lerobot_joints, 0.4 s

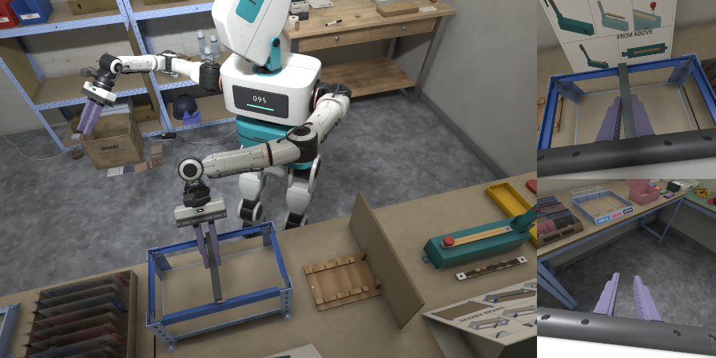R joints 114 119 -89 116 -99 66 10, 391 -607 1107, 75 -18 -64, -24 -97 0, 28. L joints 100 -2 -97 55 -117 91 91, 673 69 1053, 52 37 -77, 58 -82 0, 19. Torso joints 372. Base. Camera 973 380 1835, -60 -27 -75, -37 93 -4
{"right_j1.pos": 114.4, "right_j2.pos": 119.0, "right_j3.pos": -88.6, "right_j4.pos": 115.7, "right_j5.pos": -99.5, "right_j6.pos": 66.0, "right_j7.pos": 9.8, "right_grip.pos": 22, "left_j1.pos": 100.0, "left_j2.pos": -1.7, "left_j3.pos": -97.0, "left_j4.pos": 55.1, "left_j5.pos": -117.3, "left_j6.pos": 90.8, "left_j7.pos": 91.1, "left_grip.pos": 15, "t1.pos": 372.4, "forward.pos": 0.0, "left.pos": 0.0, "turn_left.pos": 0.0}

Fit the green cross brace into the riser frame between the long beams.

{"right_j1.pos": 114.4, "right_j2.pos": 119.0, "right_j3.pos": -88.6, "right_j4.pos": 115.7, "right_j5.pos": -99.5, "right_j6.pos": 66.0, "right_j7.pos": 9.8, "right_grip.pos": 22, "left_j1.pos": 98.9, "left_j2.pos": -1.5, "left_j3.pos": -96.3, "left_j4.pos": 53.2, "left_j5.pos": -116.4, "left_j6.pos": 89.5, "left_j7.pos": 89.7, "left_grip.pos": 0, "t1.pos": 372.4, "forward.pos": 0.0, "left.pos": 0.0, "turn_left.pos": 0.0}
